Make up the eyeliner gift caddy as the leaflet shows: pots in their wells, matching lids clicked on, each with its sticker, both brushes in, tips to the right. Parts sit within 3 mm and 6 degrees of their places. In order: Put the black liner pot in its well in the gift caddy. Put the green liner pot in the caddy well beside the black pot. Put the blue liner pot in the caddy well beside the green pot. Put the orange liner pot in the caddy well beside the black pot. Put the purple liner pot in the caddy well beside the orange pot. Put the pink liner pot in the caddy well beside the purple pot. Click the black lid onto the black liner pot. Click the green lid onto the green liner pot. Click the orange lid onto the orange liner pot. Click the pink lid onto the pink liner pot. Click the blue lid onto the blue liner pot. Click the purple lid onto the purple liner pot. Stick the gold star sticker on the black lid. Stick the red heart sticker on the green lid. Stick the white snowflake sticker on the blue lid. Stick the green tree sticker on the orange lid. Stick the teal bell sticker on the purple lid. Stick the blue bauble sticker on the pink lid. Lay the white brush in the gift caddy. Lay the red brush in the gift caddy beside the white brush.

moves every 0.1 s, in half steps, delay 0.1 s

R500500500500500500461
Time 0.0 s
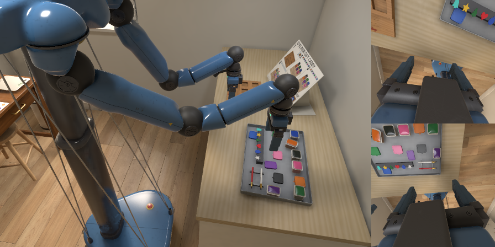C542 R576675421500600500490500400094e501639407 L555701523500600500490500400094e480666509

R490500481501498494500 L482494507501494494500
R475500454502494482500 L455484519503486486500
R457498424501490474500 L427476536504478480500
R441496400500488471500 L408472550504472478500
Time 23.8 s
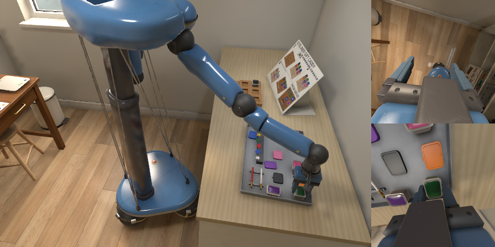C542 R616742409500600500597500476042e556664458 L412721672495596528599508490094e426710590

R500470502
R498452518
R497438536
R495450573
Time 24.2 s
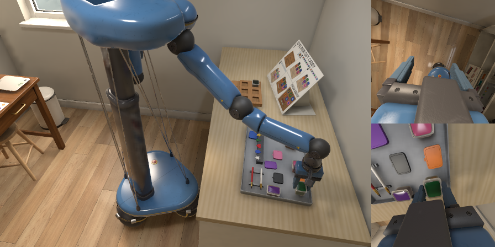C542 R616734412500600500597500476042e554669460 L412721672495596528599508490094e426710590

R494470607
R492488625502498502500
R491498629
R491502631
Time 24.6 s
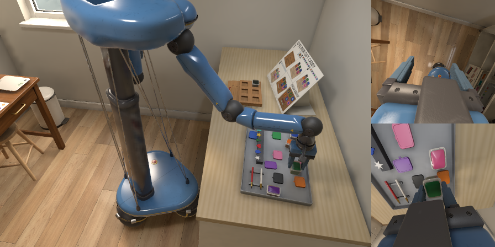C542 R615728434500600500597500477042e549683473 L412721672495596528599508490094e426710590

R493502629502498500500
R493500629501498496500
R493500629498498491500
R491500629498498491500
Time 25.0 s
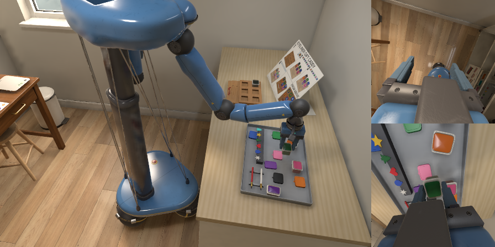C542 R614728463502600499598498478042e543694488 L412721672495596528599508490094e426710590

R491500629500498492500
R493502629502500492500
R493502629503500495500
R493500629505498497500
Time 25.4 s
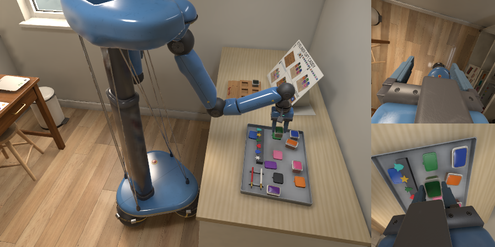C542 R613728491509600498597491479042e535700501 L412721672495596528599508490094e426710590

R494500627505498497500
R491500629504498499500
R491500629504498501500
R494500627504498503500
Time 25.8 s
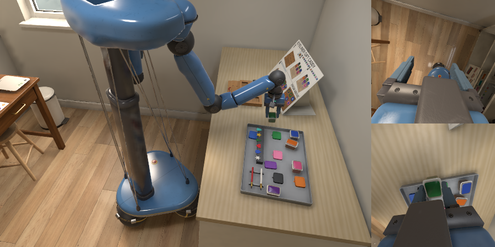C542 R611728519510599500597490480042e532702510 L412721672495596528599508490094e426710590

R494498627503498505500
R494498627503500507500
R494500627500500508500
R494500627500498510500
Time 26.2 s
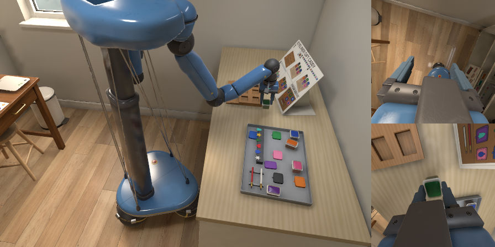C542 R610728547506600501598494480042e535699520 L412721672495596528599508490094e426710590

R492498627498498512500
R492498625
R494498619500498502500
R495500603
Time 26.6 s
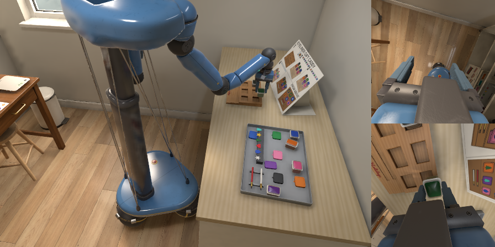C542 R609729575500600499598500481042e542692534 L412721672495596528599508490094e426710590

R495502583
R496506556
R499506533
R501504515
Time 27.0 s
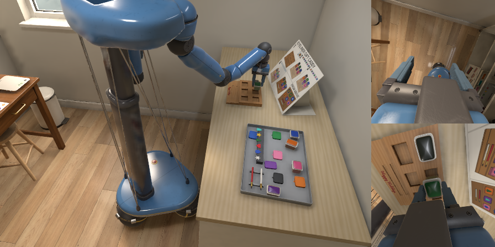C542 R608730591500600499598500482042e545686544 L412722672495596528599508490094e426710590

R499502504
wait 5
R500500498
hold
hold
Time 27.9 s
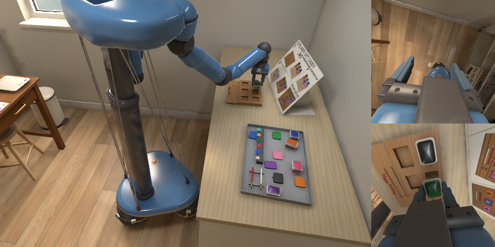C542 R608730592500600500598500482042e545685545 L412721672495596528599508490094e426710590

R500520502
R500540502500502500500
R498542502
R500532500
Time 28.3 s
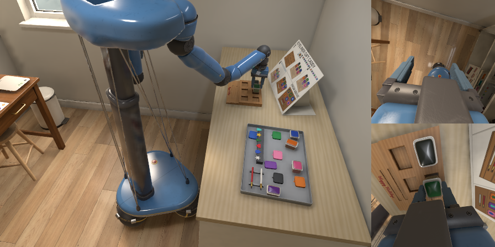C542 R608736592499600500598500481042e545685545 L412721672495596528599508490094e426710590

R500520500
R500512500500500500510
hold
R500500500
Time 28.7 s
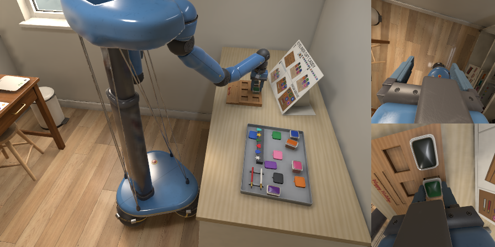C542 R608740592500600500598500481042e544686545 L412721672495596528599508490094e426710590

hold
hold
hold
R500486500
R501472494500500500503
